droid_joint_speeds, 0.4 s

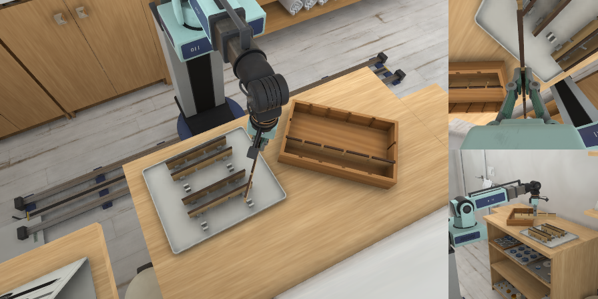R joints 5 97 52 57 0 -98 36, 610 -51 132, -1 0 -100, -66 -75 1, 5. Torso joints 651. Base. Camera 932 -279 831, -44 16 -88, 41 91 -4

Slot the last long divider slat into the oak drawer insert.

[-0.35, -0.01, 0.015, 0.014, 0.00, -0.01, -0.79, 1.00, 0.000, 0.000, 0.000, 0.000]
